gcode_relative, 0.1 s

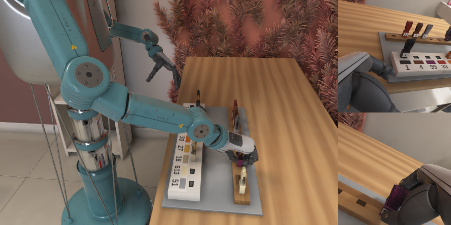R 528 -358 49, 16 30 -94, 97 -22 10, 12, tips 15 33 125, 21 60 125, 4 60 125. L 316 66 98, -27 -75 -60, -95 13 27, 96, tips 15 12 123, 21 -106 124, 4 -106 125. Base. Camera 309 -988 620, 2 85 -53, 100 -5 -3

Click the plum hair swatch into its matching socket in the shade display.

T1 G91 G1 X-1.0 Y0.3 Z8.3 A0.0 B0.0 C0.0 S0.0
T1 M100 (thumb) 1.0 8.3 -3.7
T1 M100 (index) 0.0 -4.8 -2.1
T1 M100 (middle) 0.0 -2.0 -1.6
